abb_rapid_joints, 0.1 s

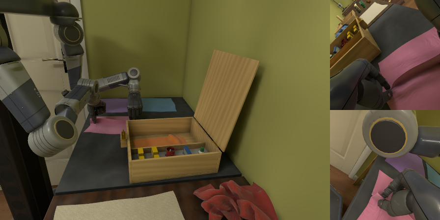R joints 3 36 -92 99 41 -60 -9, 183 164 22, 0 0 -100, -21 98 0, 0, tips 15 38 125, 16 52 126, 6 44 69, -10 40 61, -21 40 55. L joints 45 6 -26 101 42 -107 -85, 361 199 21, 0 -1 -100, -21 98 0, 0, tips 16 -37 123, 17 -51 124, 7 -45 63, -10 -43 56, -22 -42 51. Torso joints 563. Base. Camera 579 -656 469, -5 91 -40, 100 8 5
T_ROB_R: MoveAbsJ [2.6,35.5,-92.1,99.4,40.6,-60.0,-8.6], vmax, fine, tool0;
T_ROB_R: g_MoveTo 0.0;
T_ROB_R: Set_thumb [15.2,38.2,124.7];
T_ROB_R: Set_index [16.5,51.8,125.7];
T_ROB_R: Set_middle [6.1,43.5,69.5];
T_ROB_R: Set_ring [-9.7,40.3,61.3];
T_ROB_R: Set_little [-20.8,40.0,55.4];
T_ROB_L: MoveAbsJ [45.1,6.0,-26.1,101.3,41.7,-107.0,-84.5], vmax, fine, tool0;
T_ROB_L: g_MoveTo 0.0;
T_ROB_L: Set_thumb [16.3,-36.6,123.3];
T_ROB_L: Set_index [17.1,-50.8,124.2];
T_ROB_L: Set_middle [6.6,-44.7,63.1];
T_ROB_L: Set_ring [-10.1,-43.4,55.9];
T_ROB_L: Set_little [-22.0,-42.0,51.0];
Set_torso [563.4];
Set_base [0.0,0.0,0.0];

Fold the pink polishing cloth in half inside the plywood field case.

T_ROB_R: MoveAbsJ [2.3,35.9,-91.6,100.2,40.9,-60.7,-8.1], vmax, fine, tool0;
T_ROB_R: Set_thumb [17.1,57.8,117.1];
T_ROB_R: Set_index [20.3,32.2,117.0];
T_ROB_R: Set_middle [6.1,43.5,66.5];
T_ROB_R: Set_ring [-9.7,40.3,58.3];
T_ROB_R: Set_little [-20.2,40.4,54.2];
T_ROB_L: MoveAbsJ [44.9,6.5,-26.0,101.9,42.1,-107.7,-83.6], vmax, fine, tool0;
T_ROB_L: Set_thumb [17.2,-50.2,118.2];
T_ROB_L: Set_index [19.8,-37.7,118.1];
T_ROB_L: Set_middle [6.6,-44.2,63.5];
T_ROB_L: Set_ring [-10.2,-43.2,55.5];
T_ROB_L: Set_little [-21.3,-41.1,51.2];
